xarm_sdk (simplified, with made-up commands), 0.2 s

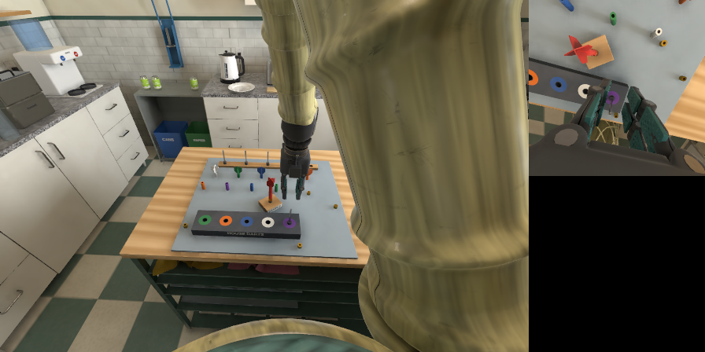R 548 -301 147, -1 0 -100, -44 -90 0, 30. Base. Head -23 41. Camera 127 -32 635, 70 -29 -66, -38 -92 0
arm.set_servo_cartesian([548.0, -300.9, 147.0, 179.7, 0.2, -26.1])
arm.set_gripper_position(228)
base.move(0.0, 0.0, 0.0)
head.move(-22.5, 41.0)

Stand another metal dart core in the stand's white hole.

arm.set_servo_cartesian([597.0, -326.9, 150.7, 179.7, 0.3, -26.1])
